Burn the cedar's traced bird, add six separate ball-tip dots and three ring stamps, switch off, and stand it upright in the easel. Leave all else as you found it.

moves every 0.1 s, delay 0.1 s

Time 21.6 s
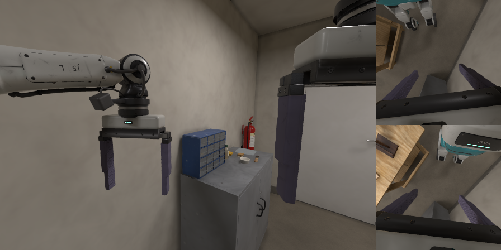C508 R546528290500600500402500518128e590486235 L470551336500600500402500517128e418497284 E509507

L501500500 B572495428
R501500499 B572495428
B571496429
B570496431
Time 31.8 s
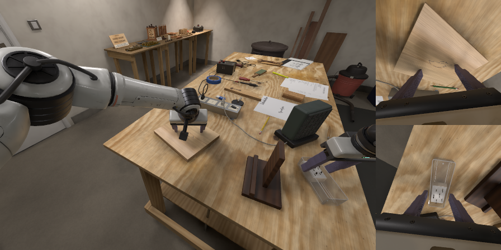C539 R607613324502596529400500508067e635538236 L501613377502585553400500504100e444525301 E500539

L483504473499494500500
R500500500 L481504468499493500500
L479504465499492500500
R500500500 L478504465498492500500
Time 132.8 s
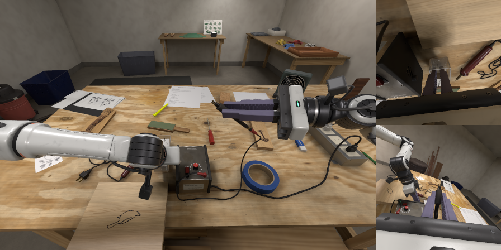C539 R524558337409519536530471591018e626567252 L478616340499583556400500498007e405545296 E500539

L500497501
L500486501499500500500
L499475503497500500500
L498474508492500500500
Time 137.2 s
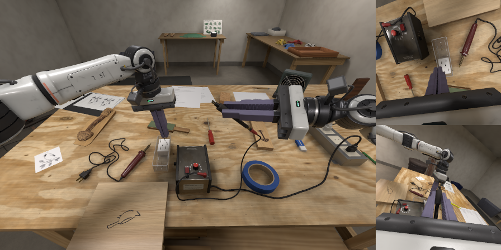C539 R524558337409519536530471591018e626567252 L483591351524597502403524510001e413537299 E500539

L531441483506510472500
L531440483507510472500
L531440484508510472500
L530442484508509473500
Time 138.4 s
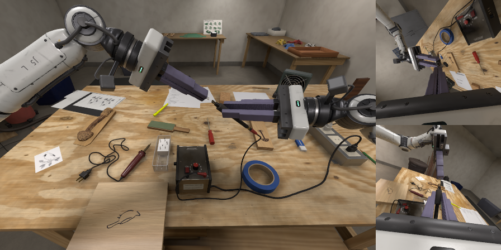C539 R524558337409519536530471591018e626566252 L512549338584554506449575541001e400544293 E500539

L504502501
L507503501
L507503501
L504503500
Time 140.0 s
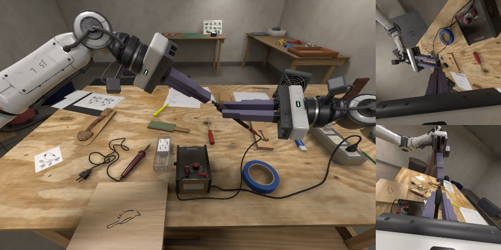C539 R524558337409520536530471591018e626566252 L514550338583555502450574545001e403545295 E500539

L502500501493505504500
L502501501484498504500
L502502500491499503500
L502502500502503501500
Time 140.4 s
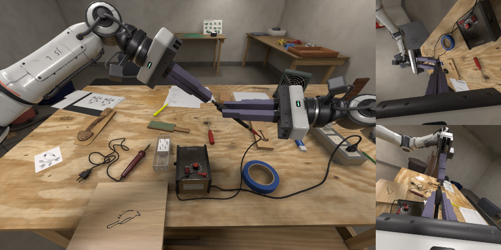C539 R525558337409520536530471591018e626566252 L515551338580559493447576538001e409542298 E500539

L502501500504504500500
L501501500
L501501500501500500500
hold
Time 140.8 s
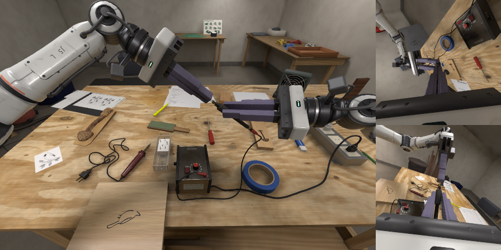C539 R525558337409520536530471591018e626566252 L515551338580559492448575541001e410542298 E500539

hold
L504503500
L507505499
L510507499
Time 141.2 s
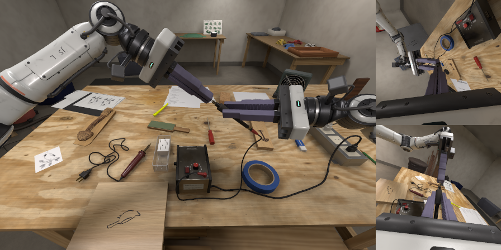C539 R525558337409520536530471591018e626566252 L516551338580559493448575541001e410543298 E500539

L511508499
L512509498
L513510498
hold
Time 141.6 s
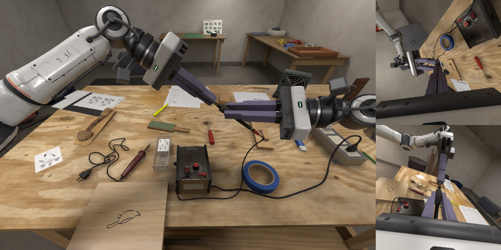C539 R527560337410522537530471591018e627565251 L518553338580560493448575541001e411543299 E500539

L509506497
L502502497
L496497498
L495496499
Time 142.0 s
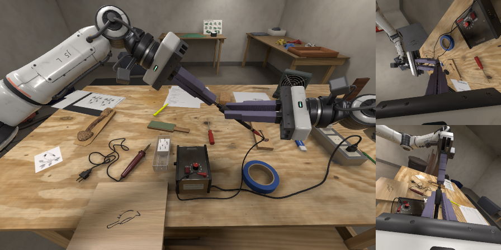C539 R525559337409521536530471591018e627566252 L516552338580559492448575541001e411543298 E500539

L496497500
L497498500
hold
hold
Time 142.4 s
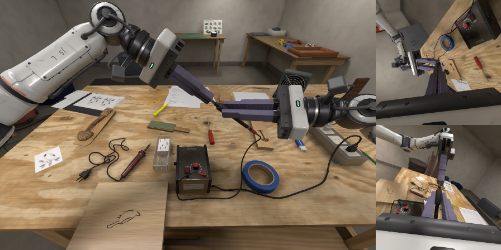C539 R524558337409519536530471591018e626566253 L515551338580559492448575541001e410543298 E500539

hold
hold
L499500501500500500514
hold
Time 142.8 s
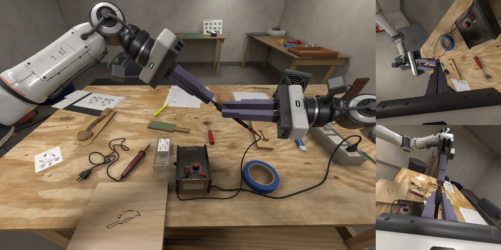C539 R524558337409519536530471591018e626566253 L515551338580559492448575541001e410543298 E500539

hold
hold
hold
hold
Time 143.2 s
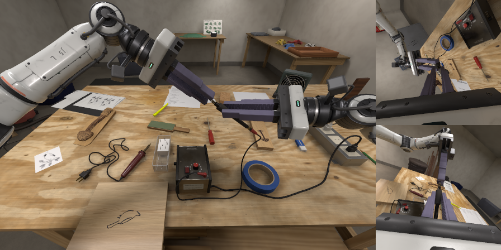C539 R524558337409519536530471591018e626566252 L515551338580559492448575541015e410543298 E500539

L499499499
L492494499500499501500
L484489499501498503500
L481491496502495508500
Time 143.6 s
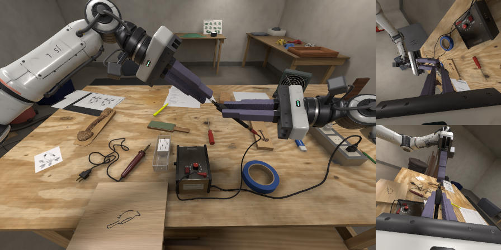C539 R524558337409519536530471591018e626566252 L511549338579561494446574541015e408541297 E500539

L484497492503491514500
L489507488504488518500
L492517485505486521500e496470494
L492526484506484522500
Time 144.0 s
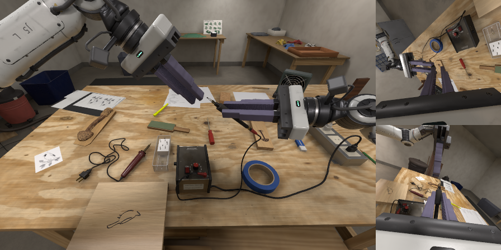C539 R524558337409519536530471591018e626566252 L506551333561579511423554534015e404530295 E500539

L492531484507484522500
L493538483507484522500
L493543484507484521500
L493546485507485519500
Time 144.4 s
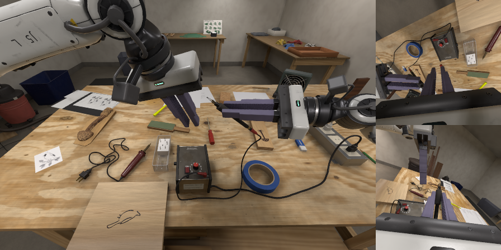C539 R524558337409519536530471591018e626566253 L502568326527591532404522517015e411520295 E500539

L493544486507486517500
L494537488505489513500
L496528492504493509500
L498515496502496505500
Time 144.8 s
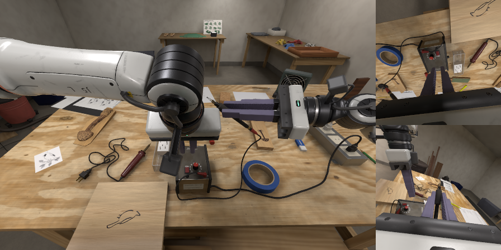C539 R524558337409519536530471591018e626566252 L500584321502590543400501501015e424519299 E500539

hold
L500500499
hold
L500501500500500500485
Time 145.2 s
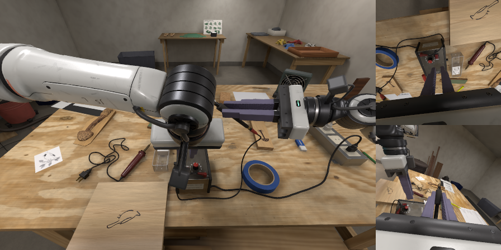C539 R524558337409519536530471591018e626566252 L499585321500590544400500500015e425519299 E500539

L501508500
L501517499499500500500
L500523499
L500525500
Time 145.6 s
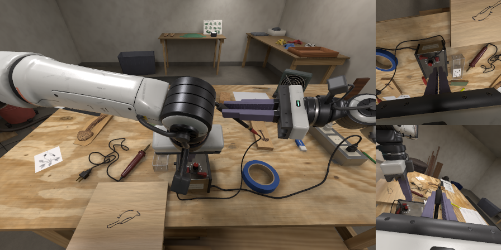C539 R524558337409519536530471591018e626566252 L500593320500590543400500500000e426522300 E500539

L500519500
L500512500
L500508500
R499501500499500500500 L500510500
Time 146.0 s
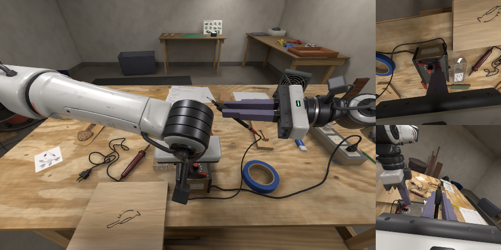C539 R524558337409519536530471591018e626566253 L500597321500590544400500500000e426525301 E500539

R494504498492499501500
R488506494484499502500 L499506499
R483508491477499502500 L495493501
R480510489473498501500 L489478505
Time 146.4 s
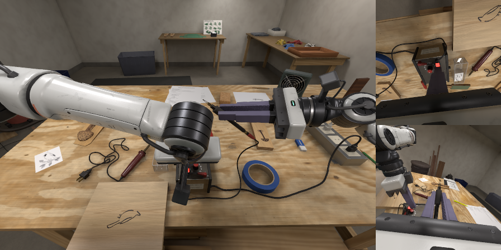C539 R519560334408524530529492595018e625565256 L499596321499590543400499500000e425524300 E500539

R478510488471499500500 L477466512
R477510486470500499500 L466466517
R477510487469501498500 L459469521
R478511487469501498500 L456471523500500500500
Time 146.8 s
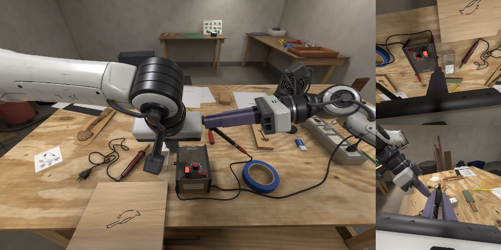C539 R508565328408536514529540587018e621562265 L483580329500590543400500500000e411519295 E500539

R478511487470502497500 L454471524
R478510487470502496500 L454472524
R478510487470503494500 L454472524e471495479
R479510487470504493500 L454473524
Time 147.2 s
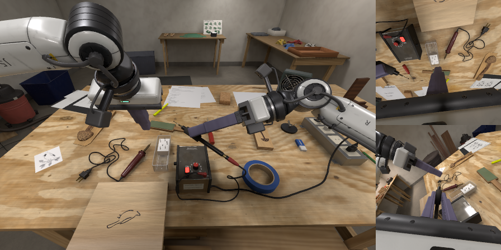C539 R500570323410544500534570563018e614560274 L466569339500590543400500500000e395518286 E500539

R479510486471505492500 L455472524
R479510487472505491500 L455472523
R479510487472505490500 L456473523
R479510487472506490500 L459475521
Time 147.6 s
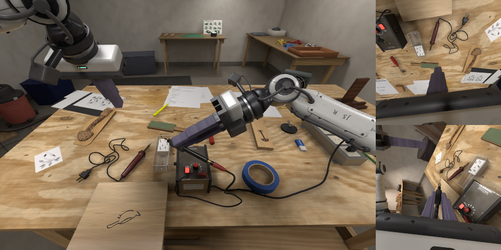C539 R489575317417553484549585520018e606556283 L444556351501590543400501500000e387518279 E500539

R479510487473507489500 L466480517
R479510487473507487500 L475485513
R479510487474508486500e474486517 L487491508
R480509488475508485500
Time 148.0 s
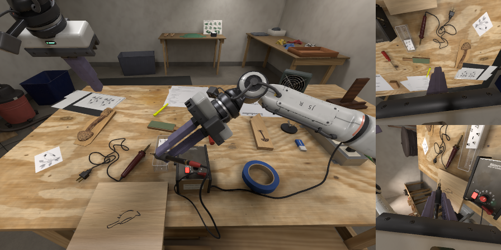C539 R481579312423557471563576485018e595552291 L435550356500590543400500500000e385517277 E500539

R481509488475508484500 L500500500
R480510487476509483500
R479509487477509482500
R479509487478509482500
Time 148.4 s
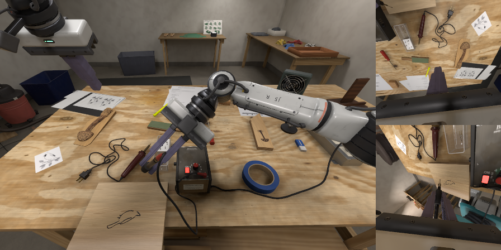C539 R470584306436562456575542449018e581547297 L435551356500590543400500500000e385517277 E500539

R480510488479509481500
R481511489481509481500
R485516490485507484500
R489521492489506488500
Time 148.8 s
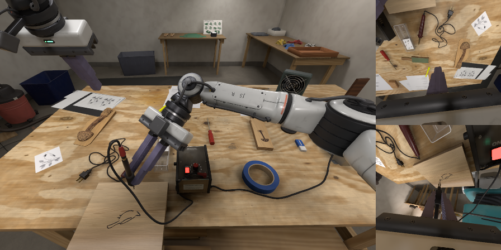C539 R464589301445564446575509435018e566545301 L435551356500590543400500500000e385517277 E500539

R494524496493504493500
R497523498
R499514499
R500504500500500500500
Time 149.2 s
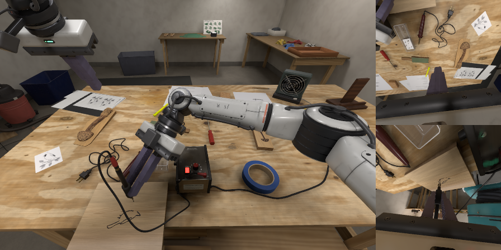C539 R462598300447564444573500432018e562549301 L435551356500590543400500500000e385517277 E500539

hold
R500500500
hold
hold
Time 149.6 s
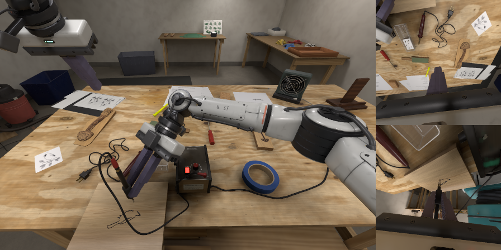C539 R462598300448564444573500432018e562549301 L435551356500590543400500500000e385517277 E500539

hold
hold
hold
hold
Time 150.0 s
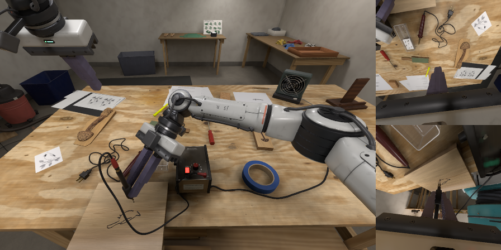C539 R462598300448564444573500432018e562549301 L435551356500590543400500500000e385517277 E500539

hold
hold
hold
hold
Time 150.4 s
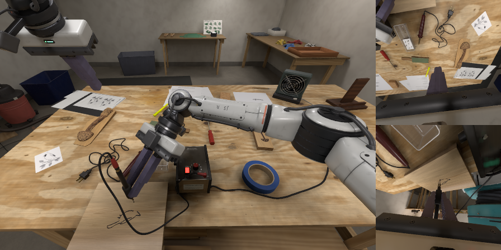C539 R462598300448564444573500432018e562549301 L435551356500590543400500500000e385517277 E500539

hold
hold
hold
hold
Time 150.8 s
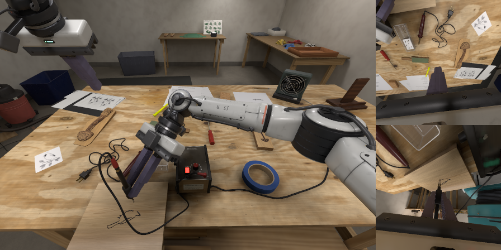C539 R462598300448564444573500432018e562549301 L435551356500590543400500500000e385517277 E500539

hold
hold
hold
hold
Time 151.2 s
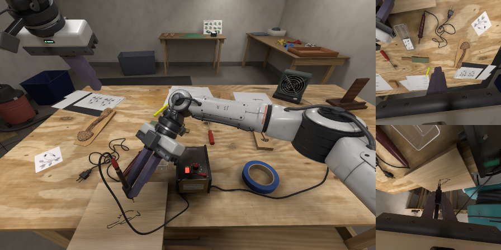C539 R462598300448564444573500432018e562549301 L435551356500590543400500500000e385517277 E500539

hold
hold
hold
hold
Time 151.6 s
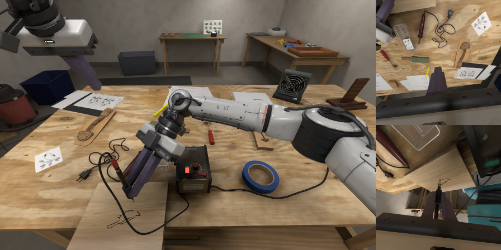C539 R462598300448564444573500432018e562549301 L435551356500590543400500500000e385517277 E500539

hold
hold
hold
hold
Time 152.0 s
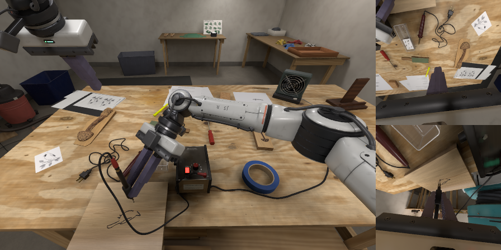C539 R462598300448564444573500432018e562549301 L435551356500590543400500500000e385517277 E500539

hold
hold
hold
hold
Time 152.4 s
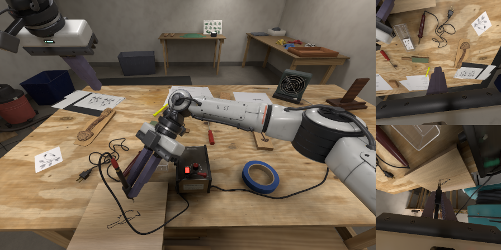C539 R462598300448564444573500432018e562549301 L435551356500590543400500500000e385517277 E500539

hold
hold
hold
hold
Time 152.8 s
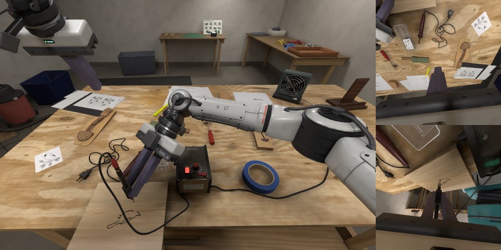C539 R462598300448564444573500432018e562549301 L435551356500590543400500500000e385517277 E500539

hold
hold
hold
hold
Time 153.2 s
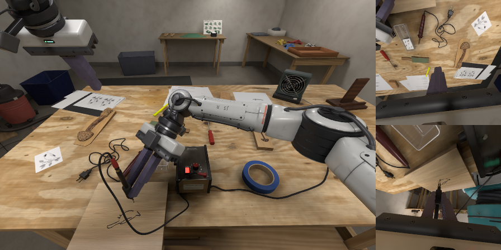C539 R462598300448564444573500432018e562549301 L435551356500590543400500500000e385517277 E500539

hold
hold
hold
hold
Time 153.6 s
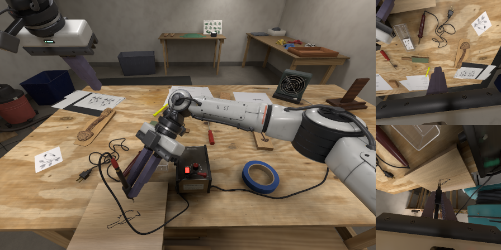C539 R462598300448564444573500432018e562549301 L435551356500590543400500500000e385517277 E500539

hold
hold
hold
hold
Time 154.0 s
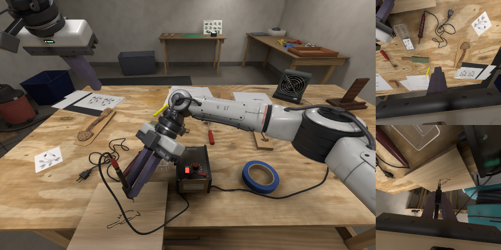C539 R462598300448564444573500432018e562549301 L435551356500590543400500500000e385517277 E500539

hold
hold
hold
hold
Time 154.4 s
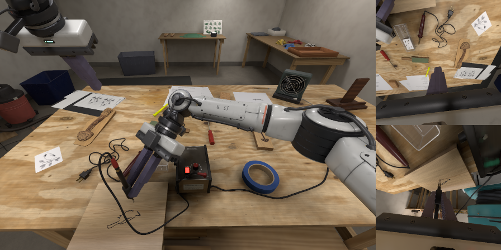C539 R462598300448564444573500432018e562549301 L435551356500590543400500500000e385517277 E500539

hold
hold
hold
hold
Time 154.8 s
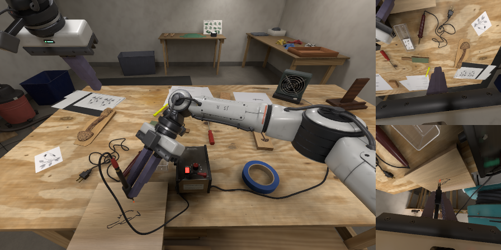C539 R462598300448564444573500432018e562549301 L435551356500590543400500500000e385517277 E500539

hold
R501503500
R501507501
R501509501
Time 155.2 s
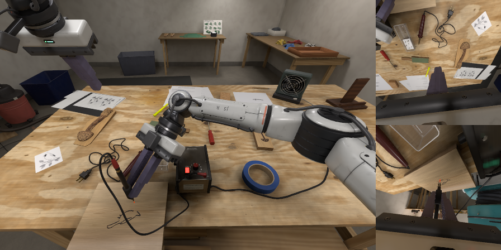C539 R462599300448564444573500432018e562549300 L435551356500590543400500500000e385517277 E500539

R500508500
hold
hold
hold
